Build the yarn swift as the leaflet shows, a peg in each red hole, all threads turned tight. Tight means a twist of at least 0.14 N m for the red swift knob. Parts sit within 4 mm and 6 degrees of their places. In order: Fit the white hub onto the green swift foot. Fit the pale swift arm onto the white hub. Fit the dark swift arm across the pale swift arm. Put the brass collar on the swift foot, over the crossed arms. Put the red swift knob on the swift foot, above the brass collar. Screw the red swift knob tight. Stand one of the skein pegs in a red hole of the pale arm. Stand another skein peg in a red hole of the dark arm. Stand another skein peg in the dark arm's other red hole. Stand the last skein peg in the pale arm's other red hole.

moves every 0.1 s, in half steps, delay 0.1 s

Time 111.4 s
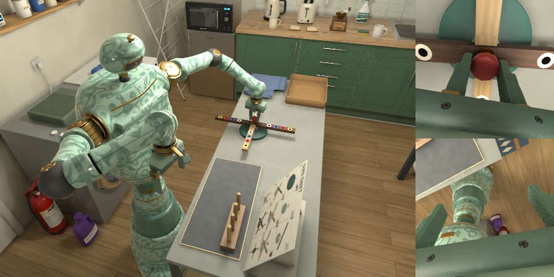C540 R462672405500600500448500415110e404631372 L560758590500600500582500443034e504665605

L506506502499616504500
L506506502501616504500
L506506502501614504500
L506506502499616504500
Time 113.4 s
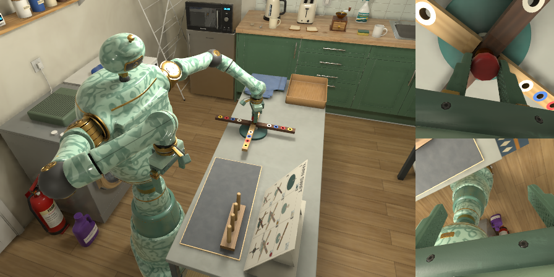C540 R462672405500600500448500415110e404631372 L560758590500600499498501600034e504666605

L507504505502530501500
hold
hold
hold
L507504505502500501513
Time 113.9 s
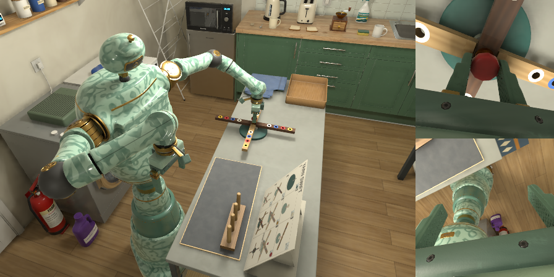C540 R462672405500600500448500415110e404631372 L560758590500600500518500598034e504666605

hold
hold
hold
L506506502500484500500
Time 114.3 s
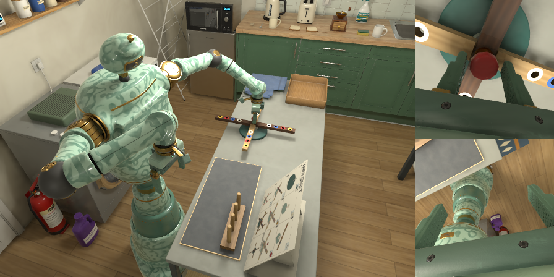C540 R462672405500600500448500415110e404631372 L560758590500600500518500598047e504666605

L506506502500458500500
L505506504502428501500
L505506504503406499500
L506506502503392499500
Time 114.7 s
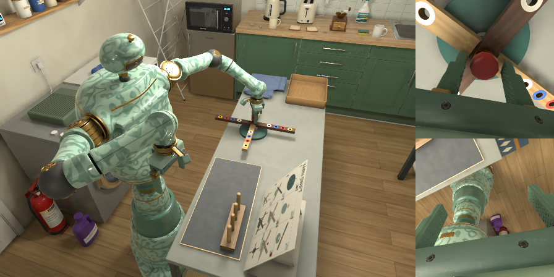C540 R462672405500600500448500415110e404631372 L560758590499600501482499598047e504666605

L506506502501384498500
L506506502501384498500
L505506504503384499500
L506506502503386499500
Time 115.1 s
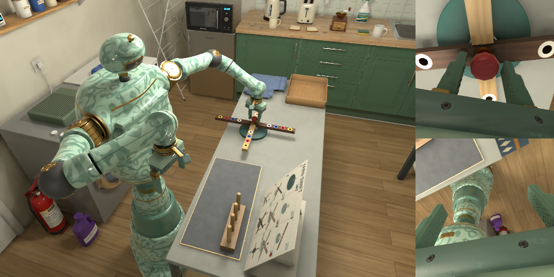C540 R462672405500600500448500415110e404631372 L560758590500600500416500554047e504666605

L506506502503384499500
L506506502501386498500
L506506502501386498500
L506506502501386498500
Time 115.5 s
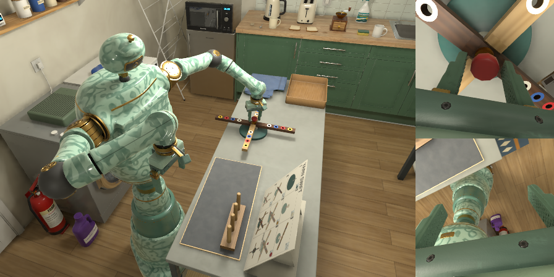C540 R462672405500600500448500415110e404631372 L560758590500600501403500476047e504666605

L506506502502384501500
L506506502502386501500
L506506502501386498500
L508504503501384496500
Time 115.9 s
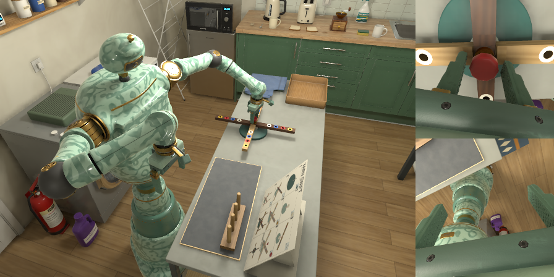C540 R462672405500600500448500415110e404631372 L560758590499600501453500412047e504667605

L508504503503386499500
L506506502502386501500
L506506502501384498500
L508506503501384498500
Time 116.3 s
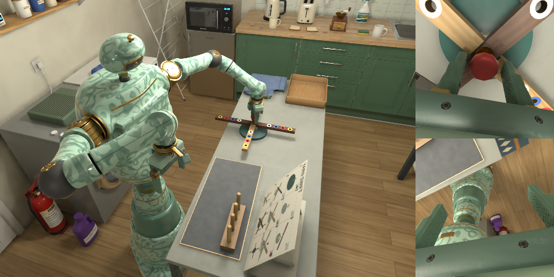C540 R462672405500600500448500415110e404631372 L560758590499600501532501405047e504667605

L507506505503384499500
L506506502503386499500
L508506503503386499500e489476513
L507504505501396498500e489478513
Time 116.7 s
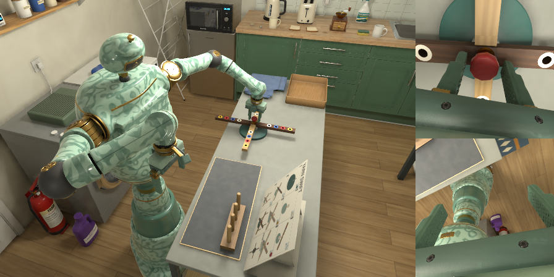C540 R462672405500600500448500415110e404631372 L560758589499600501591501459047e504667605

L507504505501412498500e488478515
L505506504500440500500
L506506502500472500500
L505508504
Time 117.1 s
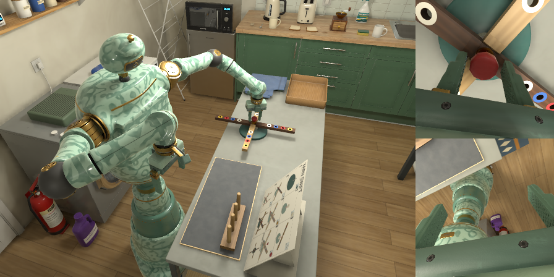C540 R462672405500600500448500415110e404631372 L560758590500600500599500513047e505665605

hold
L508506503500500500500
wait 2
L506506502499500502460
L505506504499500502460
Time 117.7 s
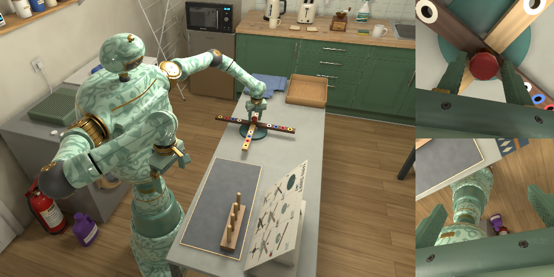C540 R462672405500600500448500415110e404631372 L560758590500600500599500514047e505665605

L505506504500500500463
hold
L508506503500514500500
L508506503499542502500
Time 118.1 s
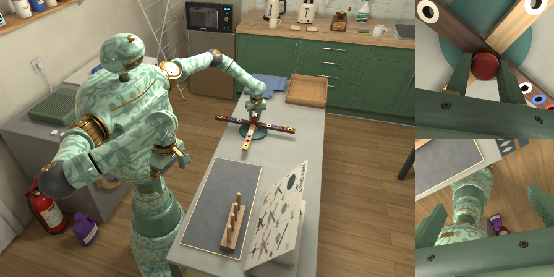C540 R462672405500600500448500415110e404631372 L560758590499600500599501513034e505665605

L508506503499572502500
L508506503499596502500
L508506503499610504500
L508506503499616504500
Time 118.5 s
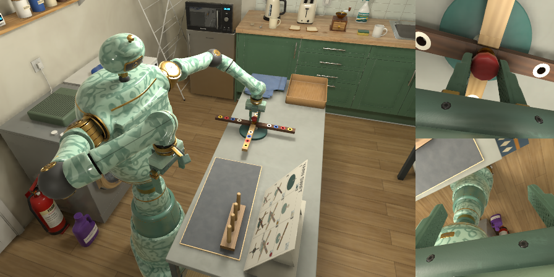C540 R462672405500600500448500415110e404631372 L560758590500600501591500459034e504665605

L506506502499614504500
L506506502499616504500
L506506502499616504500
L506506502499616504500
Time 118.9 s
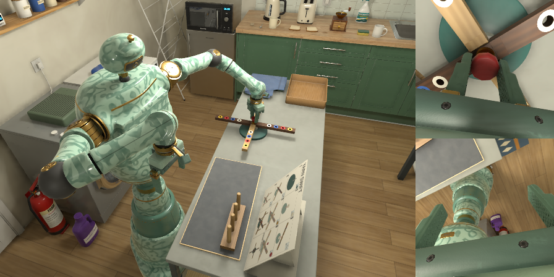C540 R462672405500600500448500415110e404631372 L560758590500600500532500405034e504666605

L506506502499614504500
L506506502499616504500
L506506502499614504500
L506506502499614504500
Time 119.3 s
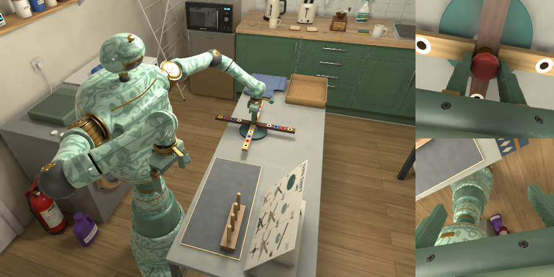C540 R462672405500600500448500415110e404631372 L560758590500600501452501412034e504666605

L506506502497614503500
L506506502496616505500
L506506502496616505500
L506506502498616506500
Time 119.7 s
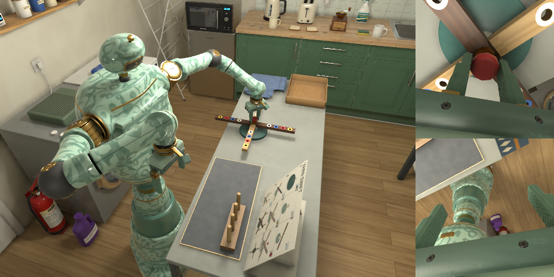C540 R462672405500600500448500415110e404631372 L560758590501600501403501475034e504666606

L506506502498614506500
L505506504498616506500
L505506504500614506500
L505506504500616506500
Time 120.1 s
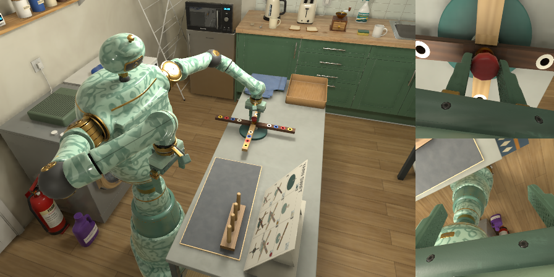C540 R462672405500600500448500415110e404631372 L560758590501600499416501554034e503666606

L505506504502616505500
L505506504502616505500
L505506504501608504500
L505506504501588503500
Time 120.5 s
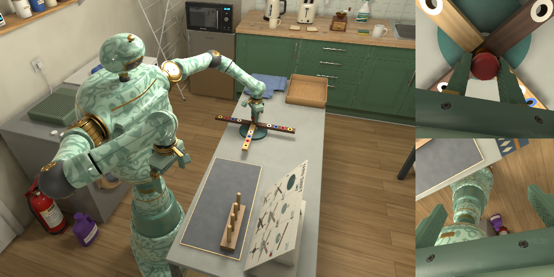C540 R462672405500600500448500415110e404631372 L560758590500600499482501598034e503667606

L507506505501558503500e490478511
L507506505502528501500e494476511
L507506505502508501500
hold
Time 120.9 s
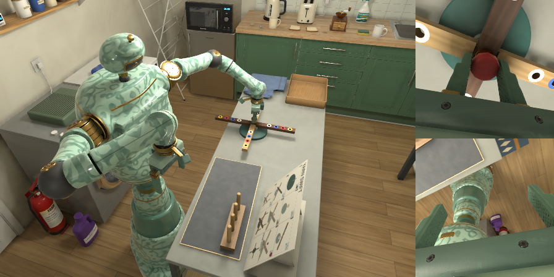C540 R462672405500600500448500415110e404631372 L560758590500600500518500598034e504666605

hold
L507506505502500501513
hold
hold
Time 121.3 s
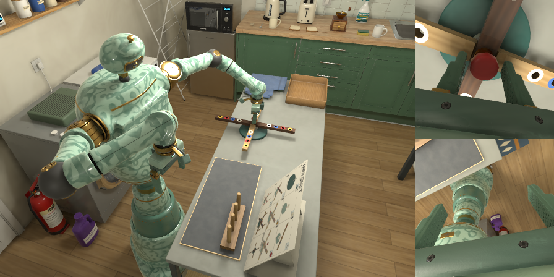C540 R462672405500600500448500415110e404631372 L560758590500600500518500598047e504666605

hold
L506506502500484500500
L506506502500458500500
L505506504500428500500
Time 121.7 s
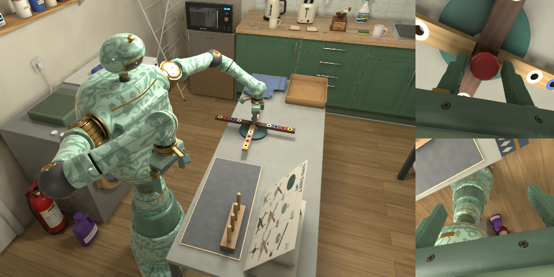C540 R462672405500600500448500415110e404631372 L560758590500600500510500599047e504666605

L505506504503404499500
L505506504503392499500
L506504502503386499500
L506504502501384498500
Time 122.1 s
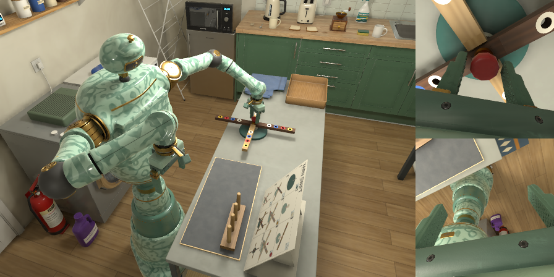C540 R462672405500600500448500415110e404631372 L560758590500600501454499589047e504666605

L506506502501384498500
L505506504501384498500
L506506502503384499500
L506506502502384501500
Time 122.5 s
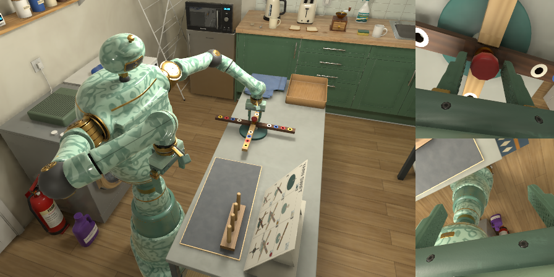C540 R462672405500600500448500415110e404631372 L560758590500600500401500517047e504666605

L504506501500384500500
L506506502501384498500
L506506502503386499500
L506506502503386499500
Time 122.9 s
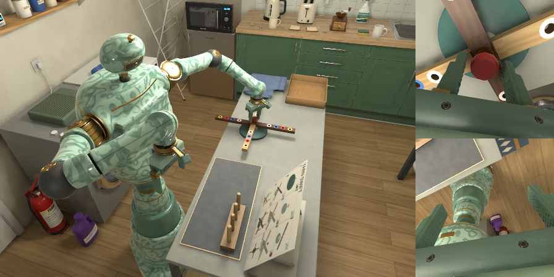C540 R462672405500600500448500415110e404631372 L560758590500600500421500438047e504666605

L506506502503386499500
L508506503501384498500
L508506503501384498500
L508506503501386498500
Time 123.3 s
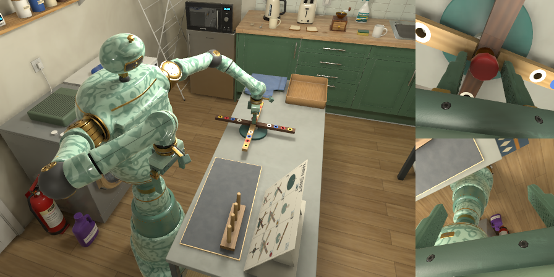C540 R462672405500600500448500415110e404631372 L560758590500600501492501400047e504666605

L506506502503386499500
L506506502503384499500
L506506502501384498500
L507506505501384498500
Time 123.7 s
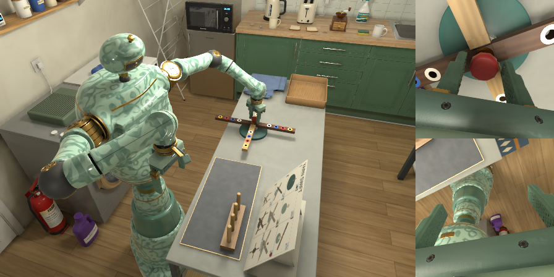C540 R462672405500600500448500415110e404631372 L560758589500600501567501426047e504667605

L507504505501386498500
L508504503503394499500
L508506503503412499500e492478512
L508506503500440500500
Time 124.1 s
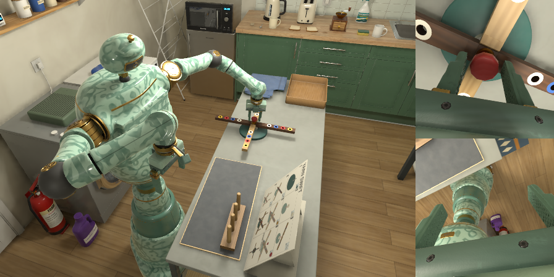C540 R462672405500600500448500415110e404631372 L560758590499600501600501495047e504667605

L505506504498472499500
hold
hold
hold
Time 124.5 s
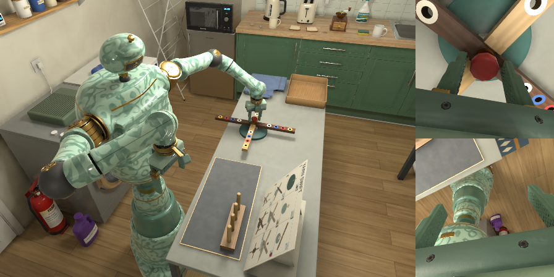C540 R462672405500600500448500415110e404631372 L560758590500600500599500514047e504666605

hold
hold
L508506503
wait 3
L506506502501500503460
L506506502501500503460
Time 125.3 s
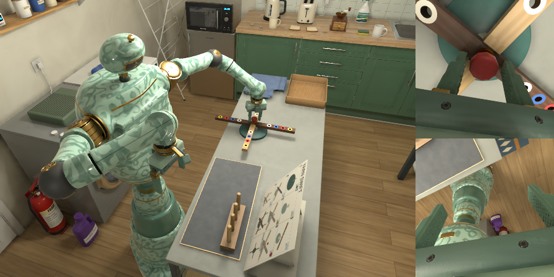C540 R462672405500600500448500415110e404631372 L560758590500600500599500513043e504666605

L509506503500500500465
hold
L508506503500514500500
L508506503499540502500
L508506503497570501500
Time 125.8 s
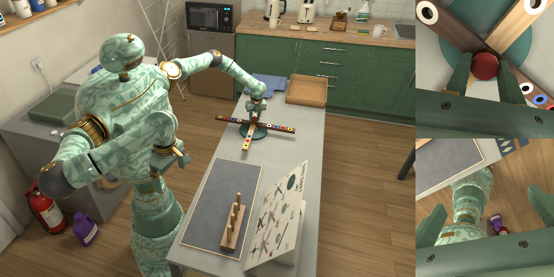C540 R462672405500600500448500415110e404631372 L560758590499600501599501510034e505666605

L508506501497596501500
L508506501499610504500
L508506501499614504500
L508506501499616504500
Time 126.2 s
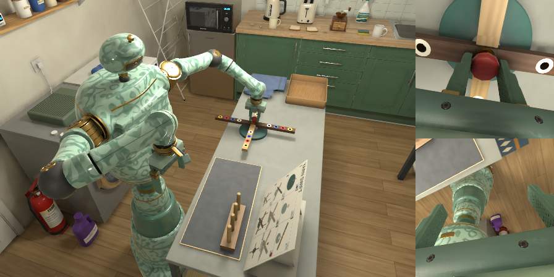C540 R462672405500600500448500415110e404631372 L560758590500600501587500451034e504666605

L508506501499616504500
L508506501499616504500
L508506501499616504500
L508506501499616504500
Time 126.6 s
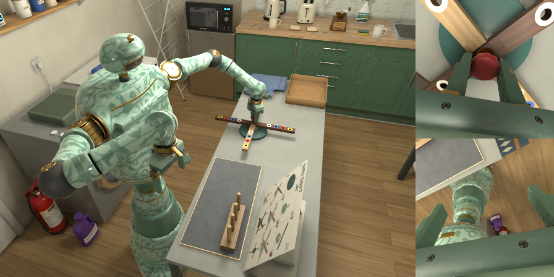C540 R462672405500600500448500415110e404631372 L560758590500600500523500403034e504666605

L508506501499616504500
L508506501499616504500
L508506501497616503500
L508506501497616503500
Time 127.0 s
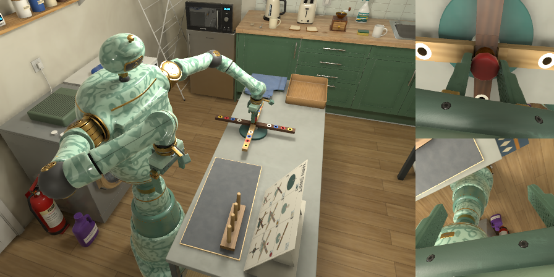C540 R462672405500600500448500415110e404631372 L560758590499600501444501417034e504667605

L508506501497616503500
L506506500496616505500
L506506500496616505500
L506506500497614508500
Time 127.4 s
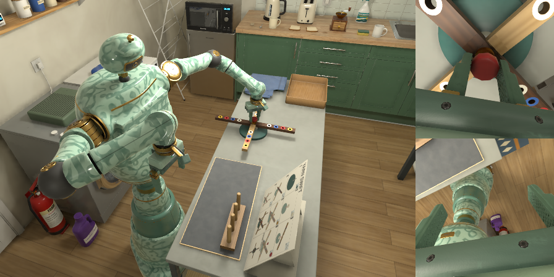C540 R462672405500600500448500415110e404631372 L560758590501600501401501485034e503667606

L506506502498616506500
L508506503498616506500e495480509
L508506503500616506500
L508506503501614504500
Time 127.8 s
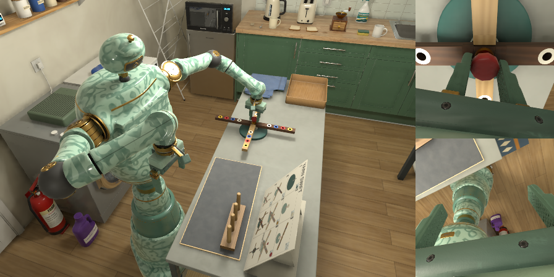C540 R462672405500600500448500415110e404631372 L560758590501600500422501562034e504666605

L508506503501616504500
L508506503501606504500
L508506503501588503500
L508506503502560501500
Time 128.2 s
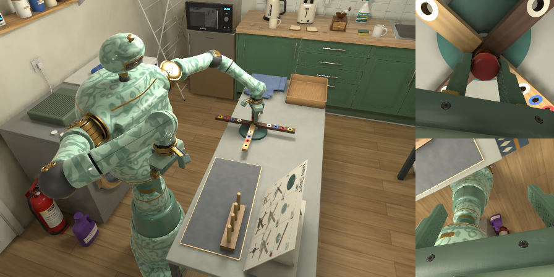C540 R462672405500600500448500415110e404631372 L560758590500600500482500598034e504667605

L508506503500530500500
hold
hold
hold
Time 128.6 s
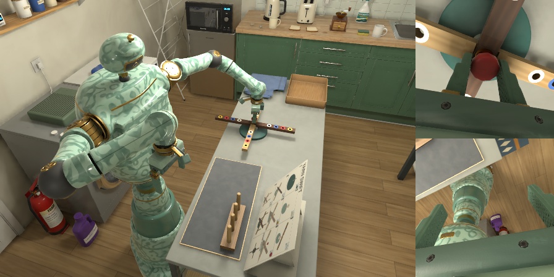C540 R462672405500600500448500415110e404631372 L560758590500600500517500598034e504667605

L508506503502500501513
hold
hold
hold
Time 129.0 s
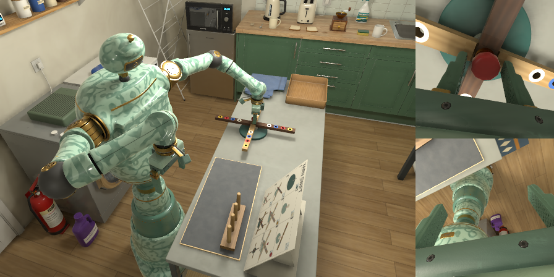C540 R462672405500600500448500415110e404631372 L560758590500600501517499598047e504667605

L505504504500486500500
L505504504500458500500
L505506504500428500500
L507506505501404498500
